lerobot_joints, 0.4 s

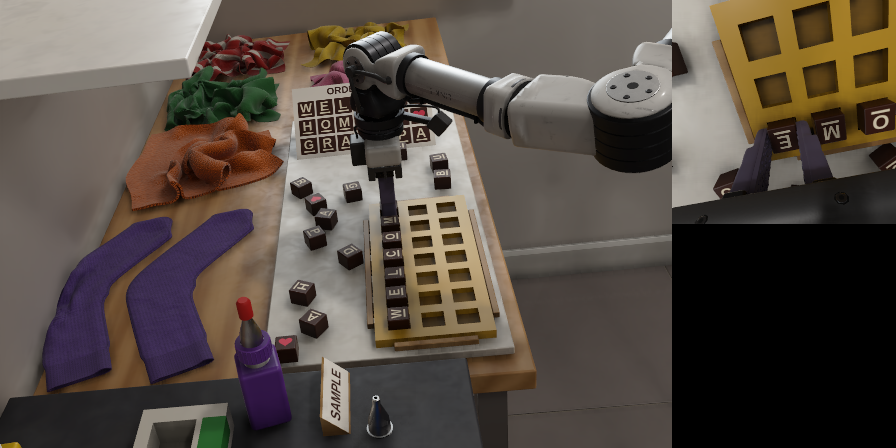R joints -69 76 92 104 104 92 -48, 714 134 39, 0 0 -100, -22 98 0, 25. Torso joints 687. Camera 485 1137 671, 25 -81 -54, -97 -22 -12
{"j1.pos": -68.8, "j2.pos": 76.1, "j3.pos": 91.8, "j4.pos": 103.9, "j5.pos": 104.1, "j6.pos": 91.7, "j7.pos": -47.6, "grip.pos": 23, "t1.pos": 687.2}

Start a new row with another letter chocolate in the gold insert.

{"j1.pos": -68.8, "j2.pos": 76.4, "j3.pos": 91.5, "j4.pos": 104.1, "j5.pos": 103.9, "j6.pos": 92.0, "j7.pos": -47.7, "grip.pos": 37, "t1.pos": 687.2}
